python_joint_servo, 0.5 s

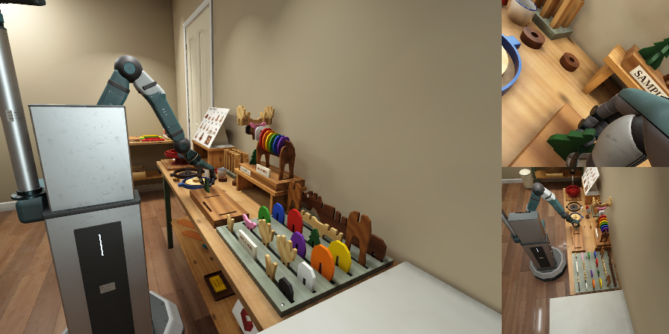R joints 91 20 134 -12 -2, 68 -455 851, -2 -1 -100, 2 -100 1, 14, tips 15 32 124, 24 61 125, 7 62 125. Torso joints 574. Base. Camera -1024 -71 1254, 83 -49 -26, -50 -87 3
arm.servo_j([1.583, 0.356, 2.340, -0.211, -0.037])
arm.gripper.move(0.014)
arm.move_thumb(0.015, 0.032, 0.124)
arm.move_index(0.024, 0.061, 0.125)
arm.move_middle(0.007, 0.062, 0.125)
torso.move(0.574)
base.move(0.000, 0.000, 0.000)

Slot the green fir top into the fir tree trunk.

arm.servo_j([1.583, 0.322, 2.341, -0.178, -0.037])
arm.gripper.move(0.015)
arm.move_index(0.024, 0.062, 0.125)
base.move(0.000, 0.000, 0.001)
